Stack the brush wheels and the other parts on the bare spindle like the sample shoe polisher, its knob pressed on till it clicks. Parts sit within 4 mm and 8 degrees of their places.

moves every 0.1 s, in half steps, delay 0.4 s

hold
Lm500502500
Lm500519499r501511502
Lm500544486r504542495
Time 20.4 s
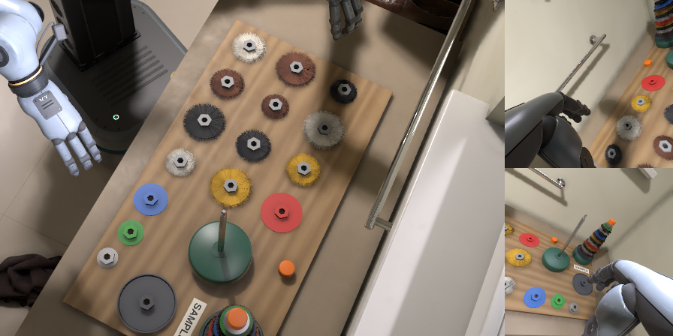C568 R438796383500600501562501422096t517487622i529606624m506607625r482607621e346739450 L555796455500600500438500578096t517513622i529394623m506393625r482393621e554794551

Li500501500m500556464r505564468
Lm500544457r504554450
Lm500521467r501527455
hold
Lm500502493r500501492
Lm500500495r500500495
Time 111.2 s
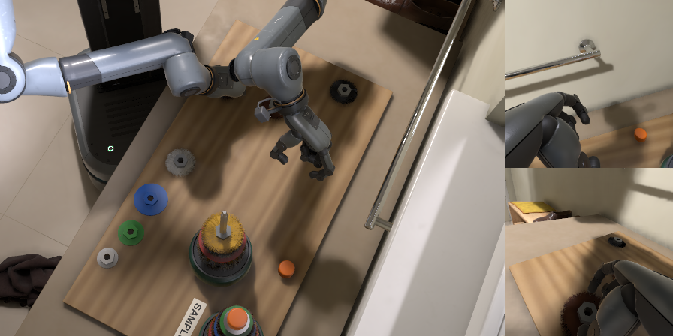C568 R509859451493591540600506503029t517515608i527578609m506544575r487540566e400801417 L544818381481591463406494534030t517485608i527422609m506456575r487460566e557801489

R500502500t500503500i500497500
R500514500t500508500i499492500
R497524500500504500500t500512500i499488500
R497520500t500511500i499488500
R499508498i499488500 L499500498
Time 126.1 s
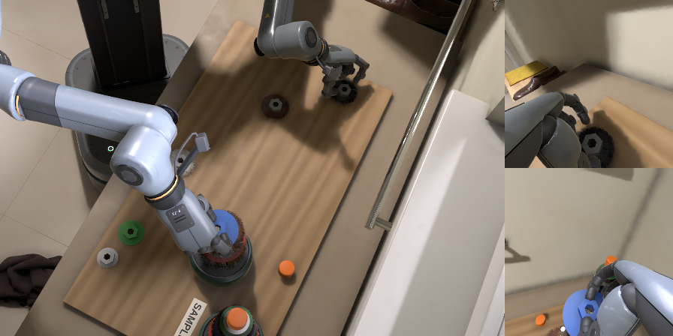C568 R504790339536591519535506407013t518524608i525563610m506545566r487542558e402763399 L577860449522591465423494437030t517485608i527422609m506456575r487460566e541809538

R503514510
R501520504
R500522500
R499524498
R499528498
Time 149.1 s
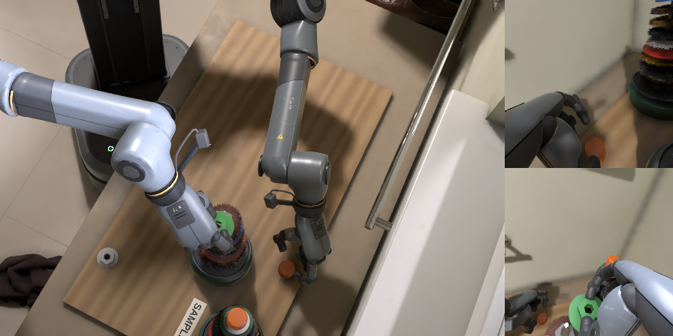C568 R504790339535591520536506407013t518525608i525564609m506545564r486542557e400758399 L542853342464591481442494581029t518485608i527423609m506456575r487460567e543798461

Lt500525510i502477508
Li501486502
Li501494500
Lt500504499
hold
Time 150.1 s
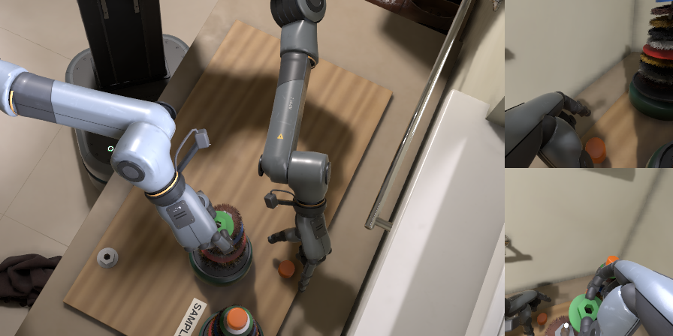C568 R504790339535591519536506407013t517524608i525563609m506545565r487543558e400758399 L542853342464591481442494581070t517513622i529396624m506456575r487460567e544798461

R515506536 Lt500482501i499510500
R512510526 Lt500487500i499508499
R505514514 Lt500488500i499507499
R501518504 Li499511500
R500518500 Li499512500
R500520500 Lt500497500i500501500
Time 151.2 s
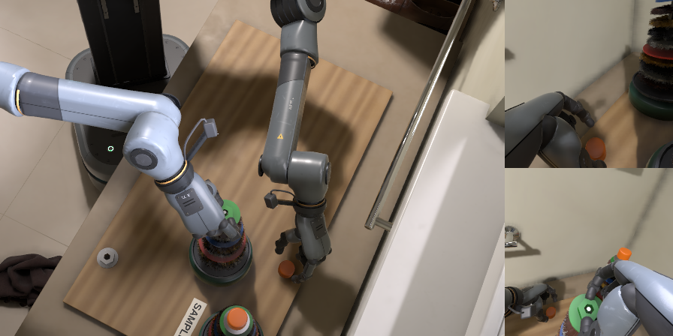C568 R507796347535591520536506407013t517524608i525563609m506545565r487543558e399761399 L542853342464591481442494581032t517485624i527418625m506456575r487460567e544798461

hold
Rr500499500
hold
Ri500497499
R500502500t500501500i500499500r500501500
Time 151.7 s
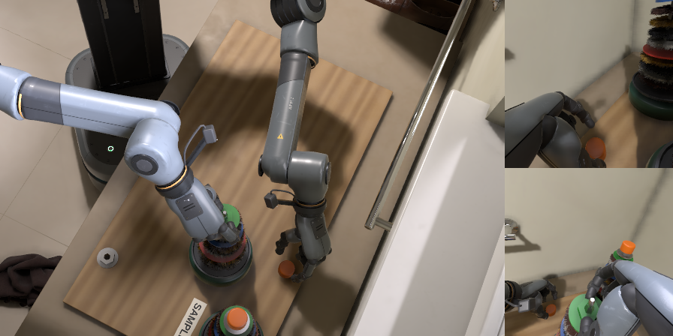C568 R507801347536591519536505407013t518524608i525563609m506545565r487543558e399765400 L542853342464591481442494581029t517485624i526422625m506456575r487460567e544798461

R500504500t500499500i500501500r500501500
Rt500498500i500501500
Rt500497500i500502500
Rt500497500i500502500
R496498498t500494500i501507500m500500501r500499501
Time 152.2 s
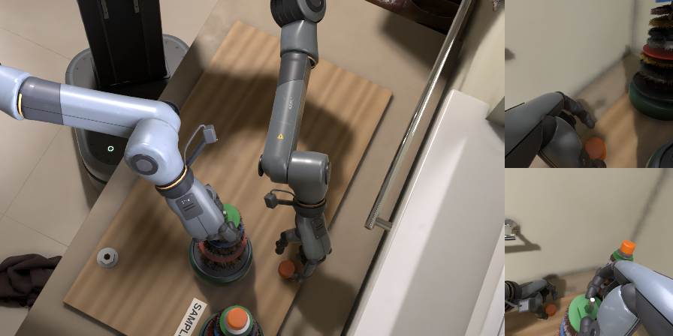C568 R507801347536591519536505407013t518524608i525564610m506545565r487542558e399765400 L542853342464591481442494581029t517485624i526422625m506456575r487460567e544798461

R478490491t500489503i501512500m500499505r500499504
R457486482t500492502i501510499m500500506r500498506
R429494478500502500500t500498500m500500506r500499506e444492502
R410512477502506499500m500500505r500499504
R408534484502506499500i500501500r500500503
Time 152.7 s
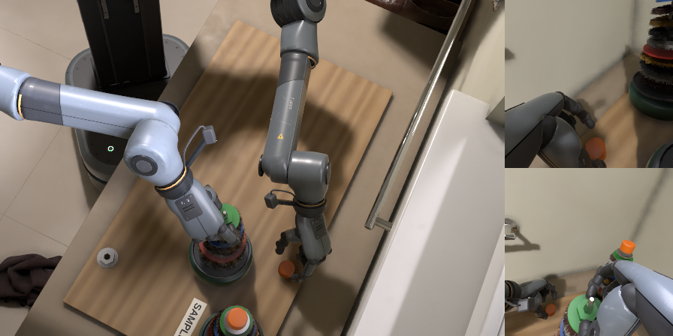C568 R506801346536591519536505407022t518519608i526569610m506545566r487542559e398765400 L542853342464591481442494581029t517485624i526422625m506456575r487460567e544798461

R415554494500504500500
R426570501501504502500m500500501r500500501
R435580506501504502500
R439584508500504500500e451526524
R439584508500504500500
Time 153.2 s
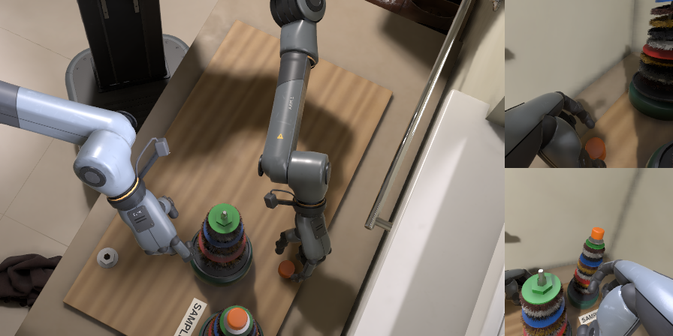C568 R485805341537591518532505406029t518515608i527577609m506544574r487540566e383766401 L542853342464591481442494581029t517485624i526422625m506456575r487460567e543798461

R439582508500504500500
R436582508500506500500
R439584508
R442584509500504500500
R445588506500504500500
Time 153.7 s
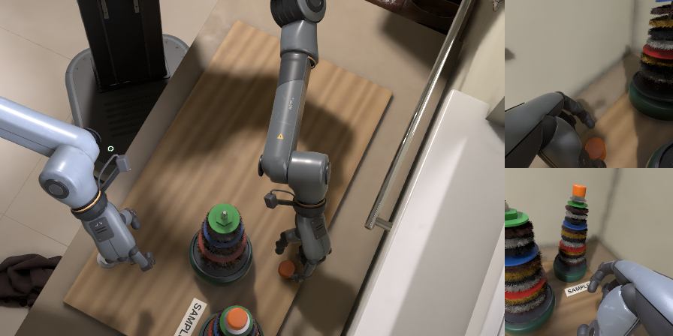C568 R467827343537591517529506404029t518515608i527578609m506544575r487541567e368773408 L542853342464591481442494581029t517485624i526422625m506456575r487460567e543798461

R451588504500504500500e485526524
R466576505
R482558503500502500500
R493532500
hold
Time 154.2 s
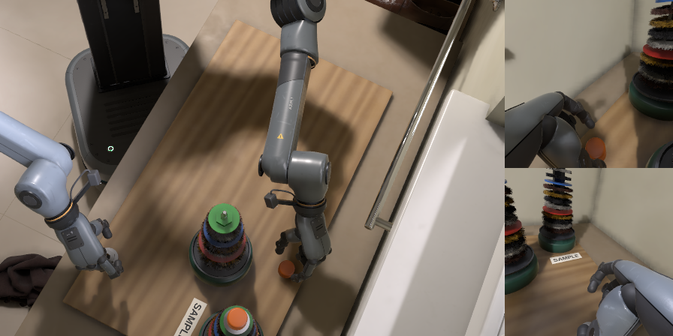C568 R451851345538591515525506403029t518515608i527578609m506544575r487541567e359782417 L542853342464591481442494581029t517485624i526422625m506456575r487460567e544798461

hold
hold
R501514502t500502499i500497500
R501526502500502500500t499508499i499492500
R501520502t500512499i499488500
R501508502t500512500i499488500
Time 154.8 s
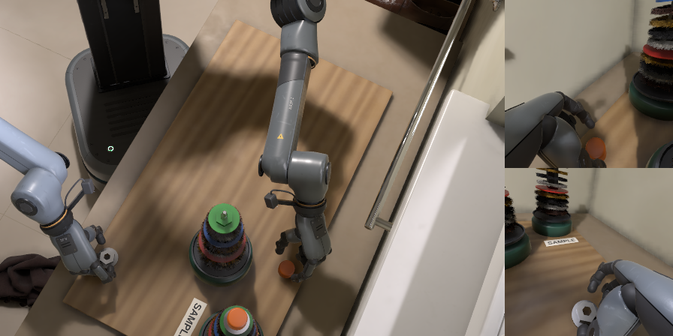C568 R447861346538591515524506403029t518515608i527578609m506544575r487541567e359787419 L542853342464591481442494581029t517485624i526422625m506456575r487460567e543798461

Rt500508500i499489500
Rt500505500i500501500
Rt500494499i500498498
Rt501497499i500495497m500500498r500500498
Rt500498499i499492497m500500497r500500497
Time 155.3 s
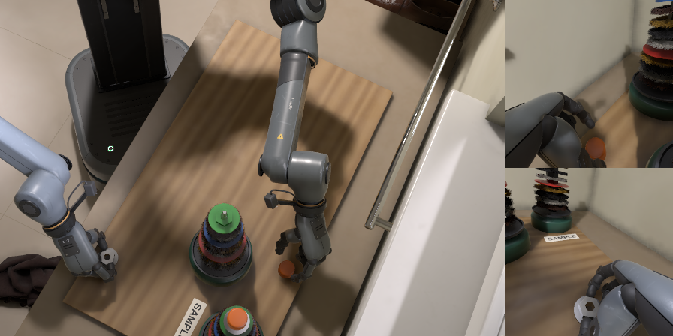C568 R448865346538591514523506403014t518525607i526567609m506544575r487541567e360789420 L542853342464591481442494581029t517485624i526422625m506456575r487460567e543798461

R500496500t500502500
R503478500t500503499m500500497r500500497
R508454497t500503499m500500497r500500497
R523428490500498500500t500504499i499494498m500500497
R538416487500496500500t500503499m500500497r500500497
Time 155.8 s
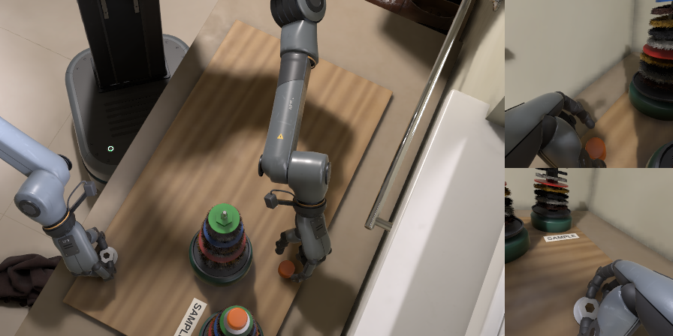C568 R447865346538591514523506403014t518523607i525564608m506544573r487541565e360789420 L542853342464591481442494581029t517485624i526422625m506456575r487460567e543798461

R547414482500496500500m500500497e519460468
R553416480500496500500t501503498i500492497m500500497r500500497
R557418480500494500500t501504498i499491496m500500497r500501497
R557420480500494500500t501505498m500500497
R557418480500494500500i499490496m500501498
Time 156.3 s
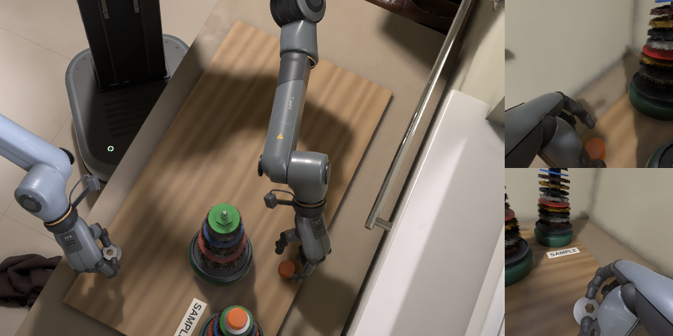C568 R452851344538591515524506403012t517525608i525564609m506544569r487541561e360784417 L542853342464591481442494581029t517485624i526422625m506456575r487460567e543798461

R559418478500494500500m500501498r500501499
R556420475500496500500
R552420473498496501500e551460472
R553420478498494501500
R558420484500494500500
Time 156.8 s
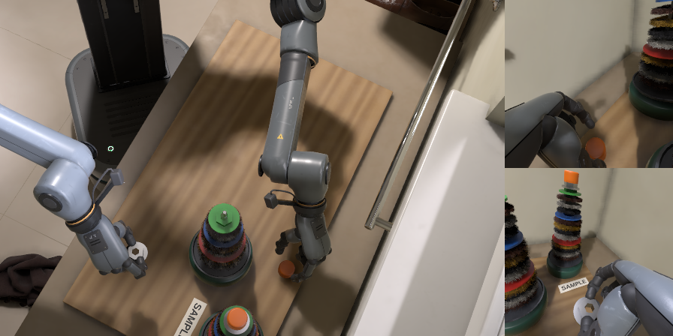C568 R467829338538591517529506404012t517525608i525564610m506544564r487542557e370775408 L542853342464591481442494581029t517485624i526422625m506456575r487460567e543798461

R568428497
R576434511500498500500
R576440525
R572446533498498501500
R555458536e535478496
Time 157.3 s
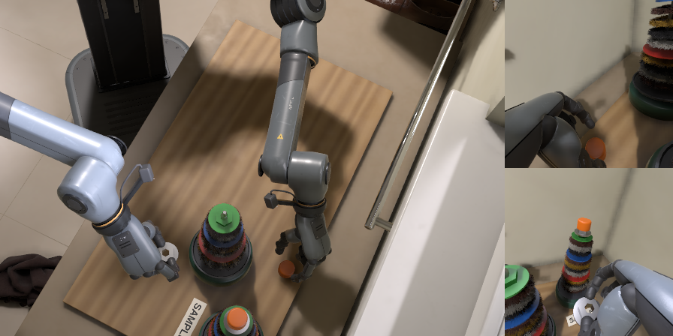C568 R483807332536591519534506406012t517525608i525564610m506545563r486542557e384765401 L542853342464591481442494581029t517485624i526422625m506456575r487460567e543798461

R534468532499500498500e518484497
R516482518e504492499
hold
hold
hold
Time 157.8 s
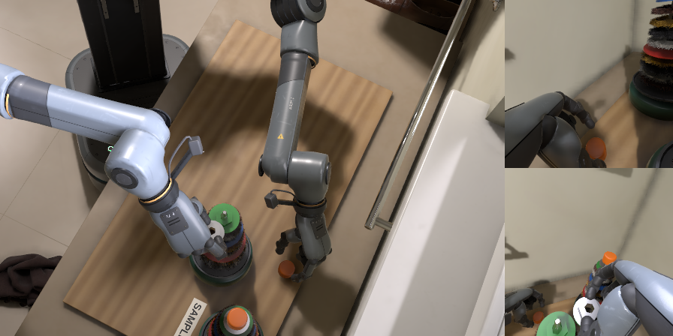C568 R502792339535592519535506407012t517525608i525564610m506545563r486542557e399758399 L542853342464591481442494581029t517485624i526422625m506456575r487460567e543798461

R505500516
R510504530
R510508530
R510510523500502500500
R505514514
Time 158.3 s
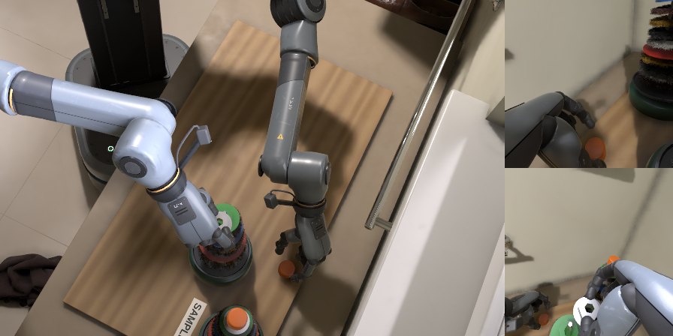C568 R505790341536591519535505407012t517525608i525564610m506545563r486542557e399757399 L542853342464591481442494581029t517485624i526422625m506456575r487460567e543798461

R501518504
R500520500
R500520500
R500520500
R500520500t501503498i499491496r500501500
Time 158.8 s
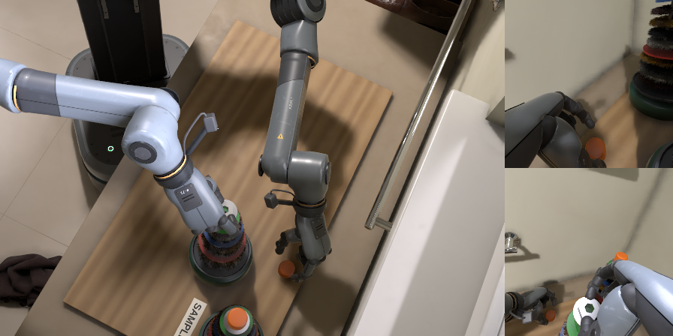C568 R507792347536591519534505406012t517525608i525564610m506545563r486542557e398759399 L542853342464591481442494581029t517485624i526422625m506456575r487460567e543798461

R500512500t501501499i499494497
Rt501500499m500500501r500500501
Rm500500502
hold
Rr500499501
